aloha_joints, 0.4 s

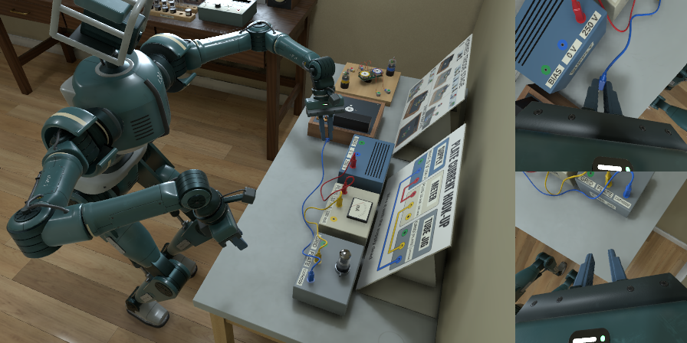R joints 111 62 -99 101 -77 74 -4, 510 -265 172, 29 27 -92, 68 -73 0, 26. L joints 94 51 -90 85 -82 72 -32, 572 245 106, 24 -29 -93, -90 -43 -10, 11. Torso joints 292. Base. Camera 797 -803 964, -29 66 -69, 92 39 -2
[1.640, 0.883, -1.573, 1.478, -1.427, 1.254, -0.561, 0.10, 1.933, 1.074, -1.734, 1.755, -1.348, 1.286, -0.074, 0.23, 0.292, 0.000, 0.000, 0.000]

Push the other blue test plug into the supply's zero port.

[1.535, 1.050, -1.481, 1.607, -1.349, 0.912, -0.441, 0.00, 1.933, 1.074, -1.734, 1.756, -1.350, 1.286, -0.073, 0.23, 0.292, 0.000, 0.000, 0.000]
